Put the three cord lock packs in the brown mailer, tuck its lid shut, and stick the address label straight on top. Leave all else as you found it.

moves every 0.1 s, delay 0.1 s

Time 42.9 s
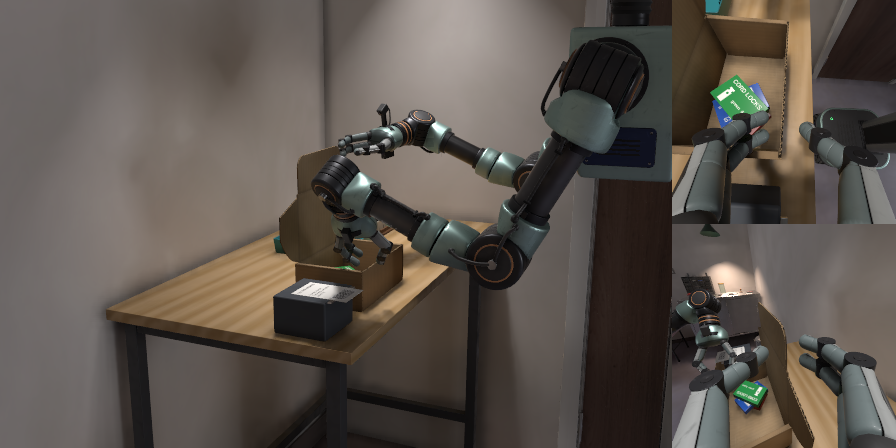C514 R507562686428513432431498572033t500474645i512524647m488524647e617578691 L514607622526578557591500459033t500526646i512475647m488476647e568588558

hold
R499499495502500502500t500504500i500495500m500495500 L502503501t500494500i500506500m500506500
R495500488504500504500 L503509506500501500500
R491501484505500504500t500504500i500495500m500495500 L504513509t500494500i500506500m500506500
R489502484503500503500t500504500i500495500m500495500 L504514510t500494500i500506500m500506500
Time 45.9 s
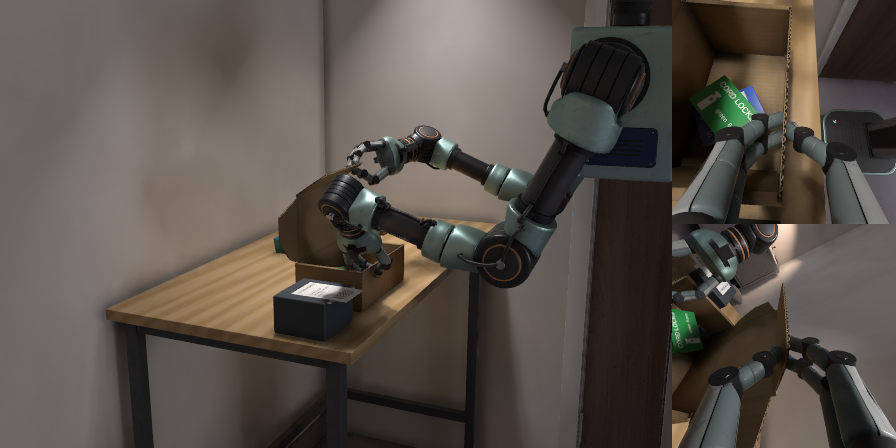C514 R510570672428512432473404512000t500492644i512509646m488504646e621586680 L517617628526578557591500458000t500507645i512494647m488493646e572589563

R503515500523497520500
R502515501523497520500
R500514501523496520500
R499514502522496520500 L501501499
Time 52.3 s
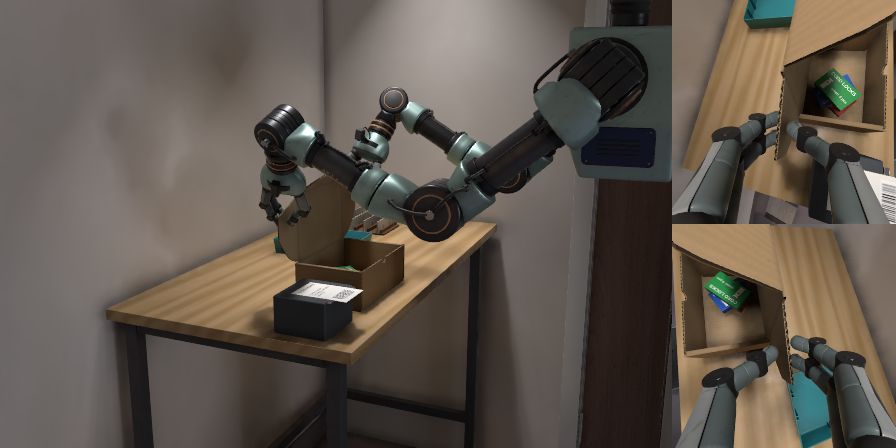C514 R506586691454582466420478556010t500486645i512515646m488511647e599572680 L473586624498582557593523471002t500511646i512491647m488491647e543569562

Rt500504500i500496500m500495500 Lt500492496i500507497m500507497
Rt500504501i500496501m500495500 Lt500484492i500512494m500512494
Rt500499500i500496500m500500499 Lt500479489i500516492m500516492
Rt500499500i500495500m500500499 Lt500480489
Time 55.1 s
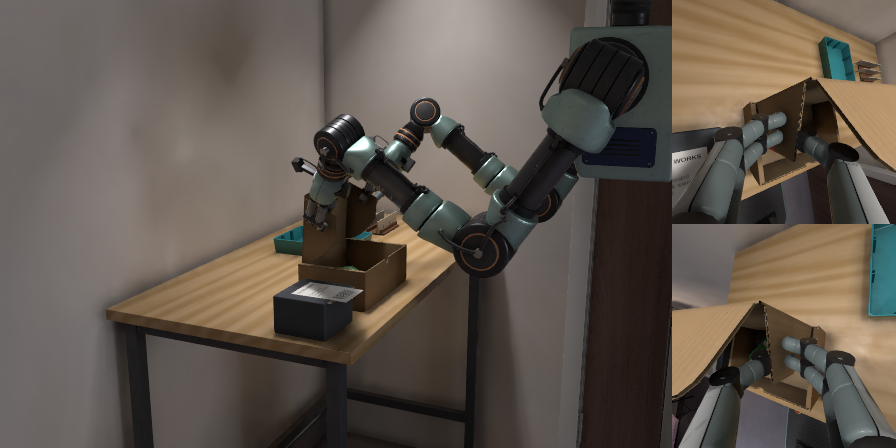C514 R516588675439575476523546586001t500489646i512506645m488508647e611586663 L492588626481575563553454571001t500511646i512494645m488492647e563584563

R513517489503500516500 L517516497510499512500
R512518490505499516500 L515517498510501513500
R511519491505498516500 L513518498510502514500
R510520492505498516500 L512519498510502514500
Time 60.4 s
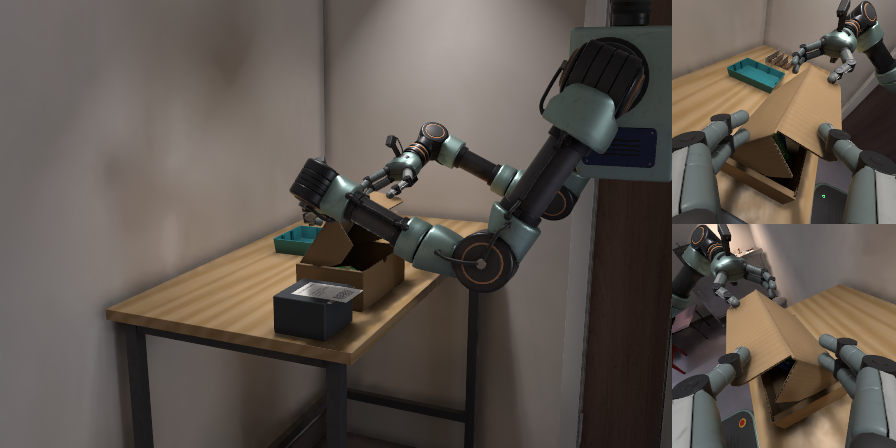C514 R521585668441541431430516570076t500453646i512546646m488546646e624587679 L501585627517541590598484489076t500547646i512454646m488454646e560586544

R499517498508494510500 L501517502502506512500
R499511499505497506500 L500511501501503507500
hold
L501499499500500501500
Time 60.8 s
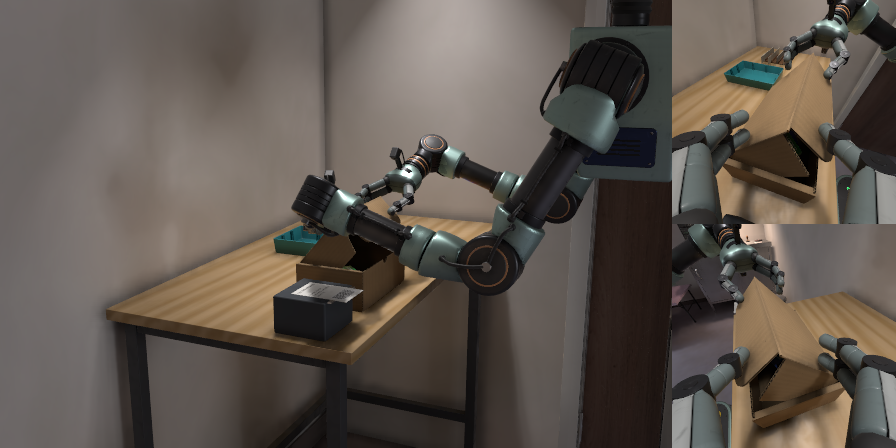C514 R521591668440541431425501566076t500453646i512546646m488546646e626589677 L501591627517541590598498482077t500548645i512454646m488454646e562587545

Rt500500499
hold
hold
R501498499
L501498500t500499500
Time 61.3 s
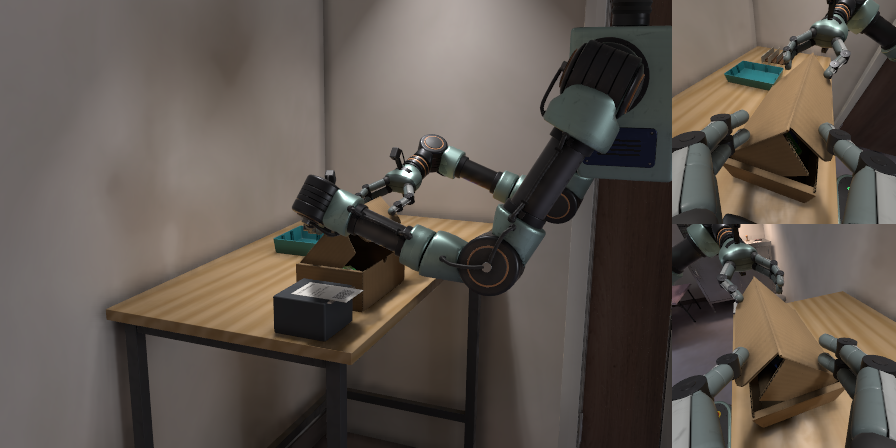C514 R521591668440541431425501566077t500452645i512546646m488546646e626589677 L501591627517541590598499482077t500548646i512454646m488454646e562587545

hold
Rt500501500
Rt500501501
hold
R501501499502499502500i500495500m500494500 L501502500501501503500t500499500i500505500m500505500
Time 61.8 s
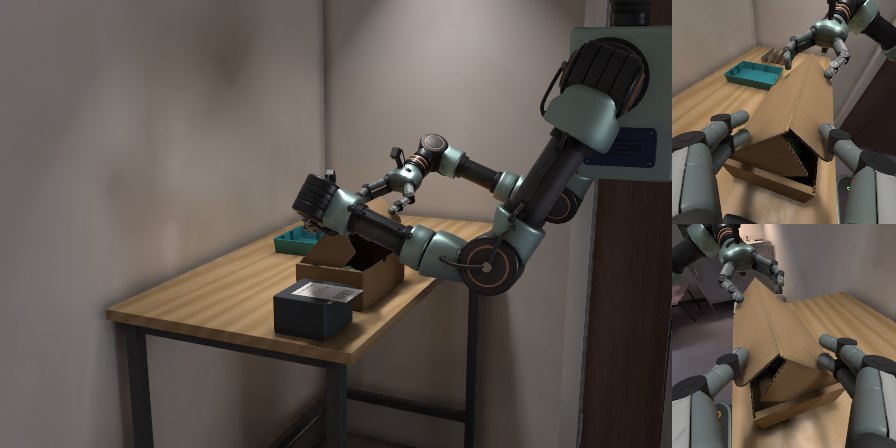C514 R521591668440541431425501566076t500452645i512546646m488546646e626589677 L501591627517541590598499482077t500548645i512454646m488454646e562587545

R501506498505496506500 L503506501502503508500t500501500
R500509496507495509500t500499500i500495500 L503510501502505511500t500501500i500505500m500505500
R500510496508495510500i500495500m500495500 L503511502502506512500t500499500i500505500m500505500
R500511497509494509500i500495500m500495500 L503511502502505512500t500499500i500505500m500505500
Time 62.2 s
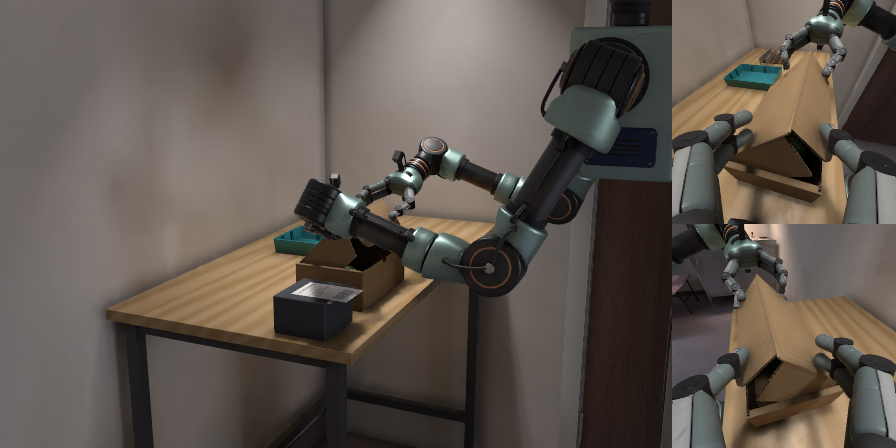C514 R521593667440541431422491562072t500452646i512542646m488541646e626589676 L502593628517541590597509478073t500549645i512458646m488458646e563588545

R501511497508494509500t500503500i500499500m500499500 L503511501502505512500t500498500i500501500m500501500
R502511496508495509500t500511500i500495500m500494500 L504511500502505512500t500492500i500504500m500504500
R504512495508495509500t500520498i500489498m500488498 L506511500503505512500t500482499i500510499m500510499
R505511495508495509500t500523497i500485498m500484498 L507510499503505512500t500476497i500516498m500517498
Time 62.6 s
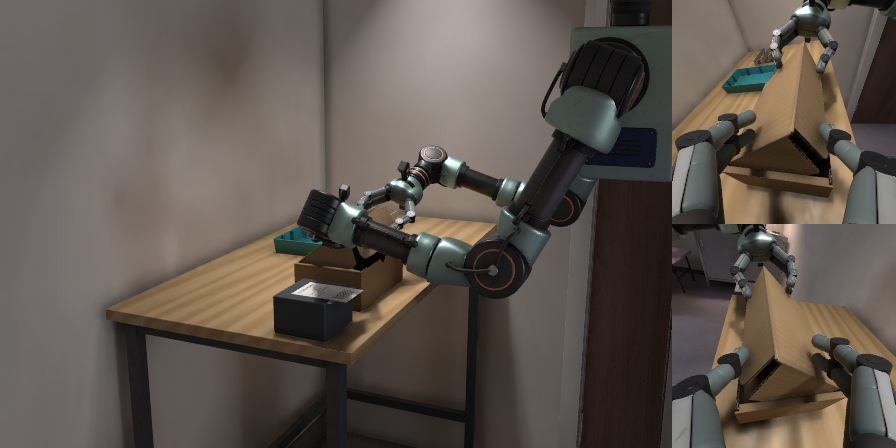C514 R521598666441541431420473553066t500454646i512538646m488538646e627590674 L503599628517541590592527470068t500547645i512462646m488461646e565589545

R505510496507495508500t500517497m500483497 L507510499502505511500t500482497m500518497
R504507496506496506500t500513498i500489499m500482498 L505507500501504508500t500486497i500513498m500520497
R502503497503498503500t500505500i500493500m500486499 L503503500500502504500t500494499i500507499m500515498
Rt500502501i500497501m500490500 L502501500500501501500t500498501i500503501m500511500
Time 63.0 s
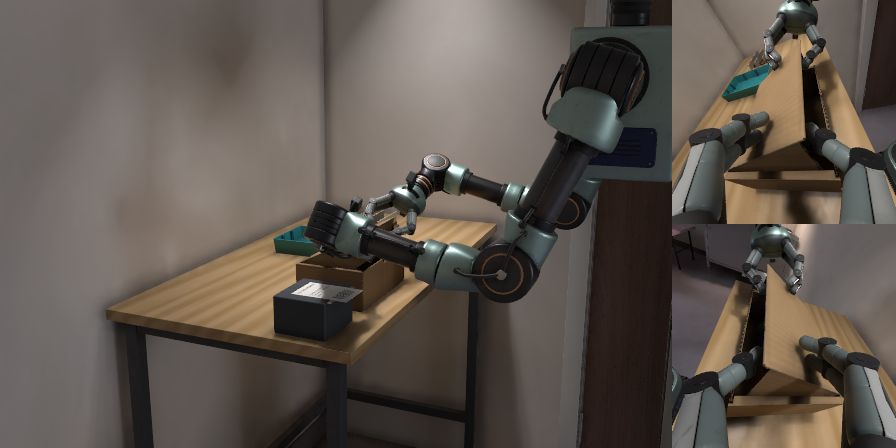C514 R523603664440541431421458544037t500472644i512523645m488530645e629591672 L505603628516541590584542465037t500528644i512478644m488470645e568590545

R501500499t500499501i500501501m500493500 Lt500501501i500498501m500507500
Rt500498500i500503501m500495500 Lt500502501i500496502m500505500
Rt500498500i500504501m500496500 Lt500502500i500496501
Ri500504501m500497500 Li500497501m500504500
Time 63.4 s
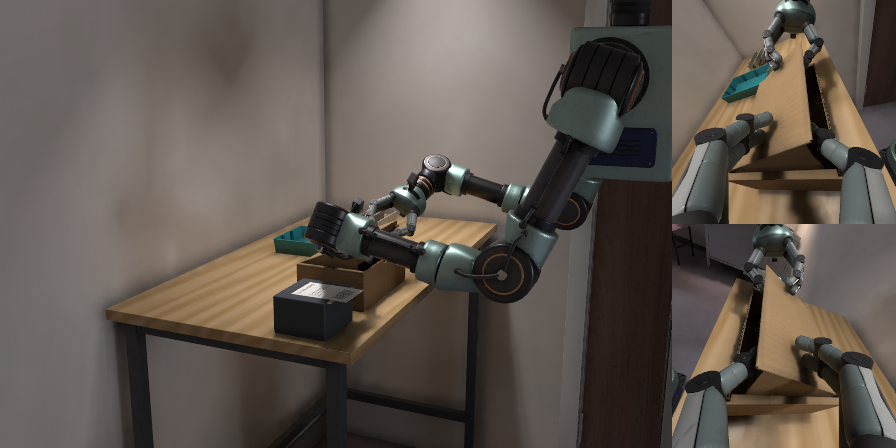C514 R523603664440541431421456543036t500470645i512521645m488527646e629591672 L505603628516541590583544465037t500530645i512479645m488473646e568590545

Rt500499500 Lt500501500i500497500m500503499
Ri500502500m500497499 Lm500503500
hold
Ri500501500m500498500 Lm500503500
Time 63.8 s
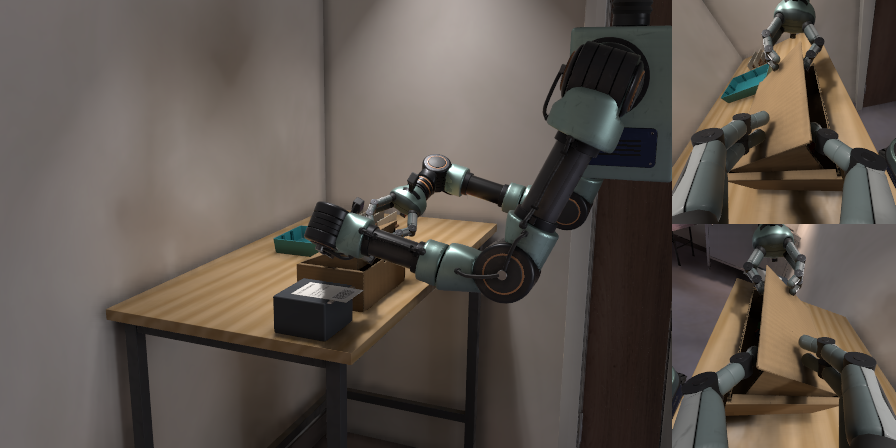C514 R523603664440541431421456543042t500467645i512524646m488527647e629591672 L505603628517541590583544465042t500533645i512476646m488472646e568590545

Rt500501500i500501500 Li500499501
R500499499499500499500m500498500 L501499500500499498500t500499500m500502499
R501498498495503495500t500501500m500499500 L503498500499497493500t500499500i500501500m500501500
R502497496491506491500t500499500m500500499 L505497501498494488500t500501500i500500499m500499500
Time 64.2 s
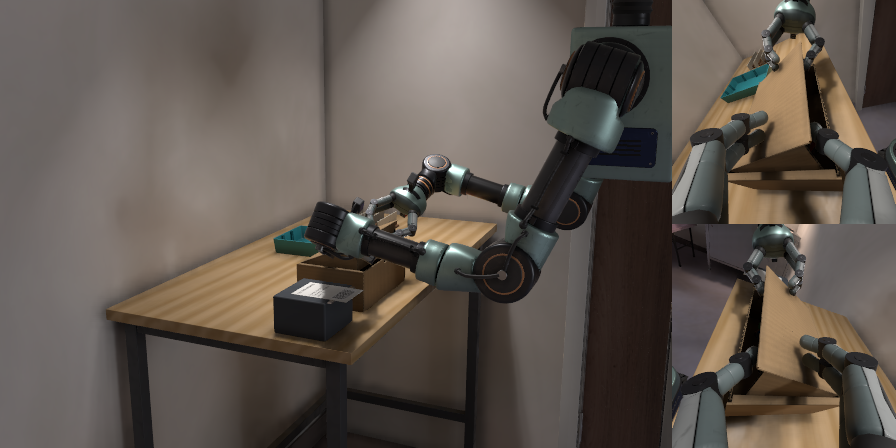C514 R523603664441541431420457543043t500466645i512525646m488528647e629591672 L505603628517541590583543465044t500534645i512474647m488471647e569590545

R503497495490507488500t500498500i500502500m500502500 L506497501497493484500t500502500i500498499m500499500
R503497495489507487500t500497500i500504500m500502500 L506497501497493483500t500503500i500496500m500499500
R502498495488507487500t500497500i500505500m500501500 L505497501496492483500t500503500i500495500m500499500
R501499496489508487500t500492499i500513500m500508499 L504499502496492483500t500509500i500487501m500493500
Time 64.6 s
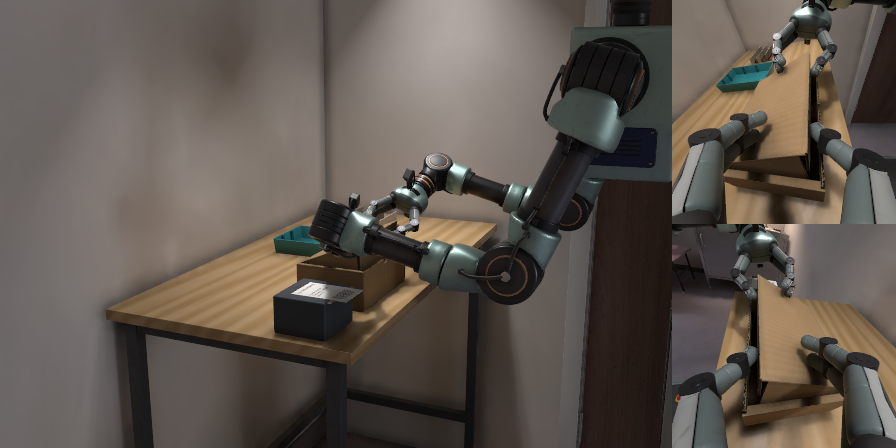C514 R524602662441541431420478556051t500462646i512527646m488534647e630592671 L507602628517541590593523473051t500537645i512473646m488465647e570591545

R501502496490507488500t500492499i500512500m500508499 L504503501497493484500t500509500i500488501m500493500
R502506497491506490500t500495500m500508499 L504507500498494486500t500506500i500491500m500494499
R502510498494504494500t500501500m500505500 L503511500499496491500t500498500m500496499
R501511499498502497500 L502512499499498496500i500498500
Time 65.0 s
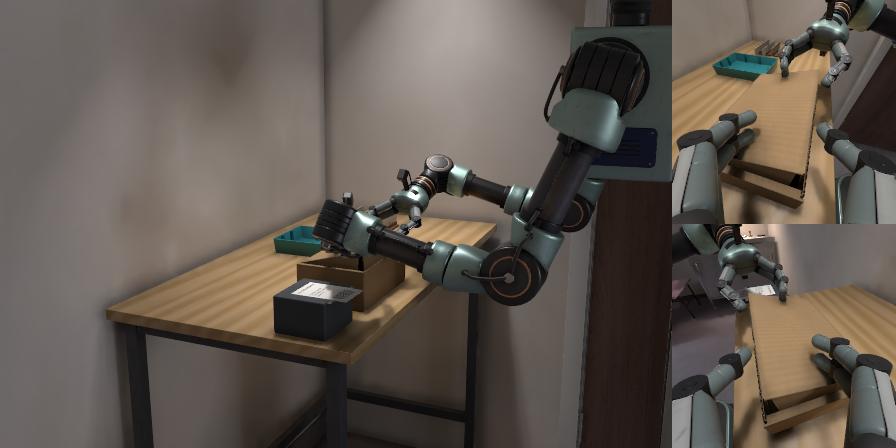C514 R524603661441541431425502566069t500455645i512539646m488542646e631592669 L509603629516541590598499483069t500546645i512461647m488459647e572591545

R501509499t500503500m500499500 L501510499
R501506499 L500507499
R500503500m500497501
Rm500497501 Lm500499501
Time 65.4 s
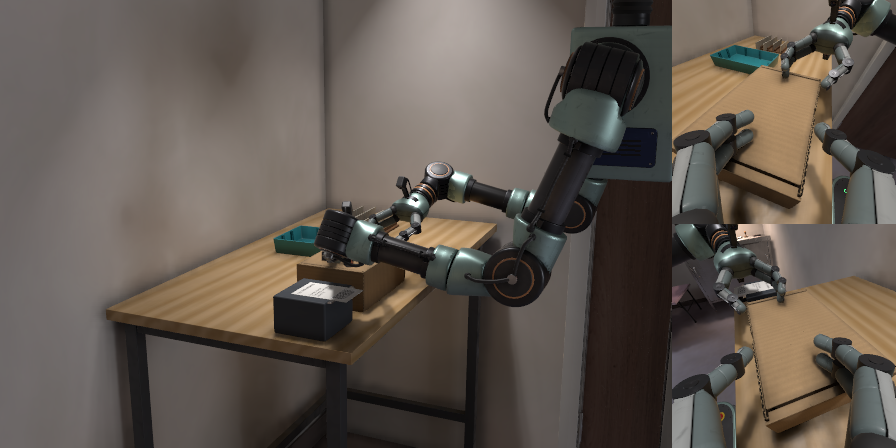C514 R524607661440541431426505567067t500457645i512540646m488544646e631593668 L509607629516541590599495484067t500543646i512459647m488458646e573592545

Rm500497501
R501500499 L499500500
hold
Rm500497500
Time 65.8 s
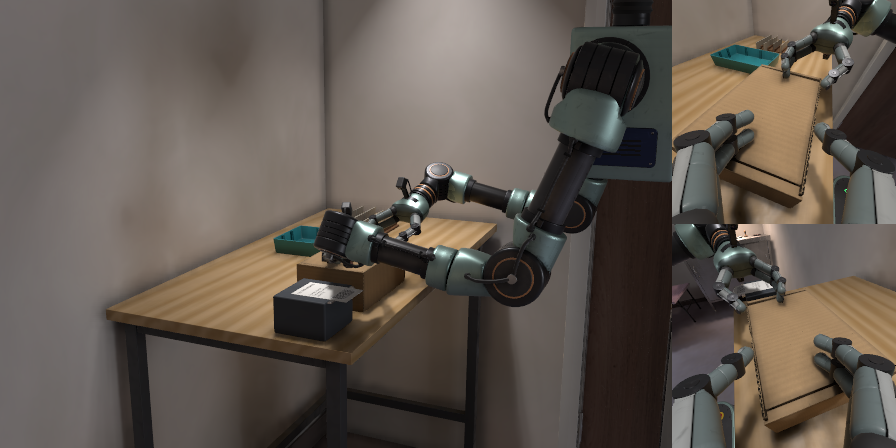C514 R524607661440541431426504567066t500458645i512540646m488542647e631593669 L509607629516541590599495484066t500542646i512459647m488459647e572592545

R501499499 L501499499t500496500i500504500m500503500
R501493499 L501489498500500501500t500488500i500512500m500512500
R500487499 L501480494500500503500t500488500i500512500
R500484500m500500499 L502482483499499511500t500488500i500512500m500512500
R502486499m500501500 L504492470498498519500t500497500i500502500m500502500
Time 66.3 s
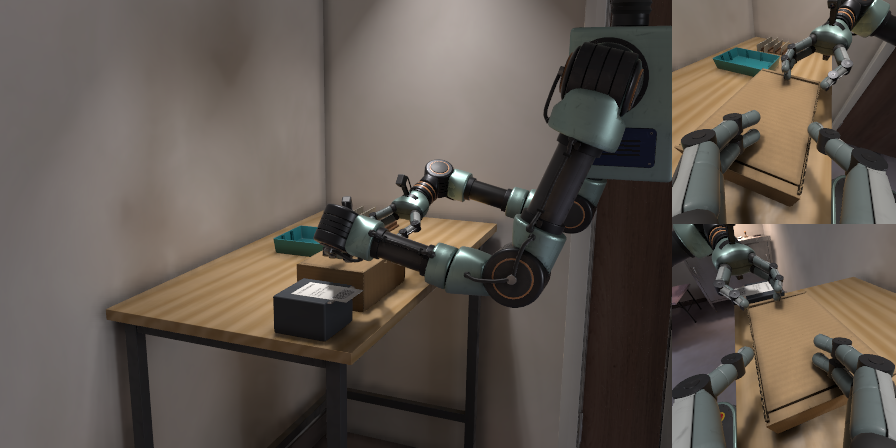C514 R524605661440541431426505567065t500458645i512540646m488540647e631593669 L509603628515542590599497485048t500533646i512468647m488467647e572592544

R502490499 L504497458497498526500t500490497i500508498m500508498
L505499450497498531500t500498500i500502500m500501500
L505502450497497533500t500491498i500507499m500507499
L505505454497497533500t500501501i500500501m500501501
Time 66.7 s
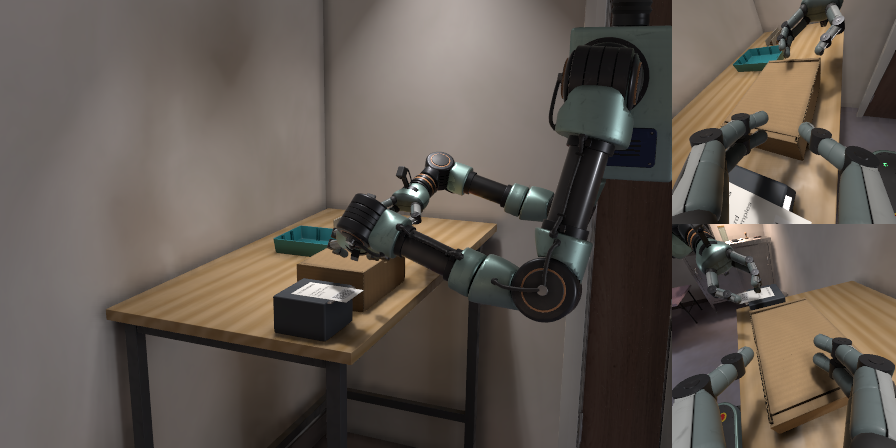C514 R524601661441541431426505567066t500458645i512540646m488541647e631592669 L510602610495548588593533487032t500524644i512476646m488475646e581592523

L505509456496497534500t500495499i500504499m500504499
L504511459496497533500t500503501i500499500m500499500
L503511464497498529500t500503501
L503510468498498527500i500498501m500499501
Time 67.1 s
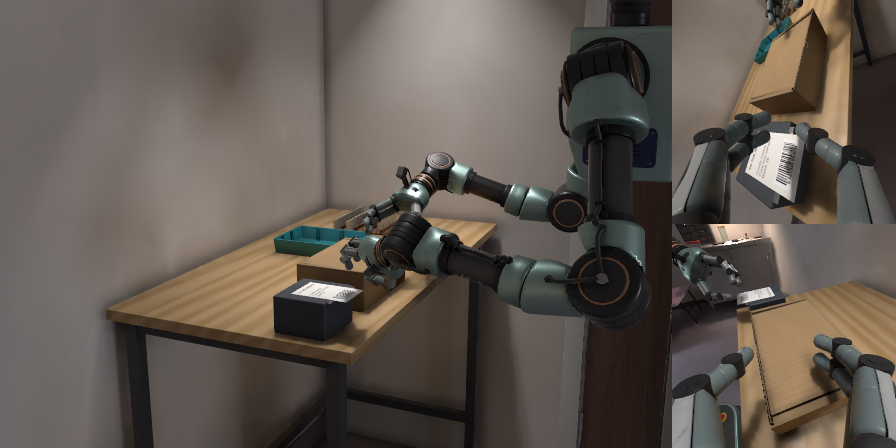C514 R524601660441541431426505567066t500458645i512540646m488541647e631592670 L511605591468544584567573487027t500521644i512478646m488477646e594581495

L502509474498498523500
L502508478498498520500
L501506483499498515500
L501504489499498509500
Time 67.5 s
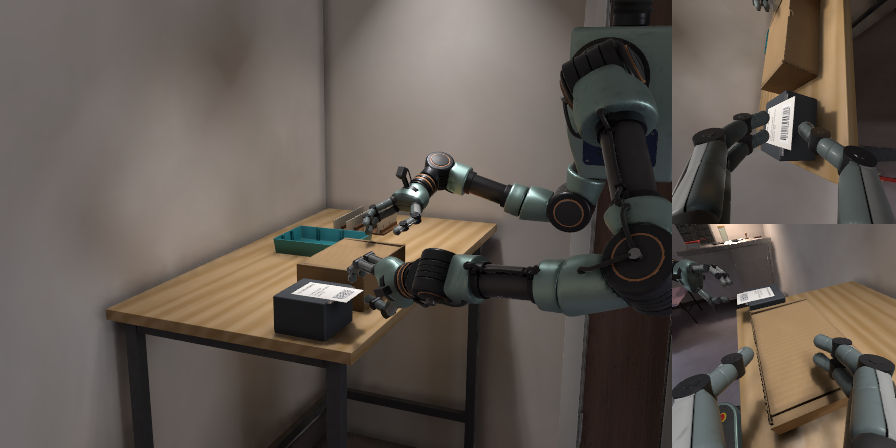C514 R524601661441541431426505567066t500458645i512540646m488541647e631592670 L512609579453533582538591486032t500525645i512476647m488476647e600572483

hold
hold
hold
hold
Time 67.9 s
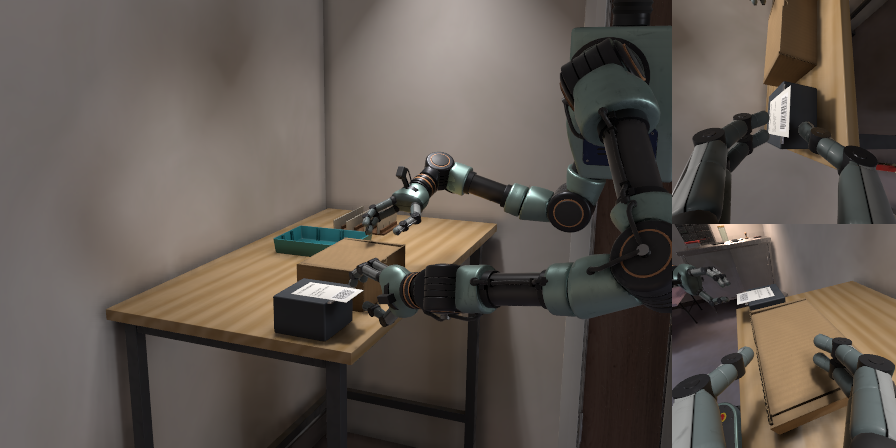C514 R524601661441541431426505567066t500458645i512540646m488541647e630592670 L511610576449529581531594485032t500525645i512476647m488476647e602570482

hold
L502498500
hold
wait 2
L497502508t500495500i500505500m500505500
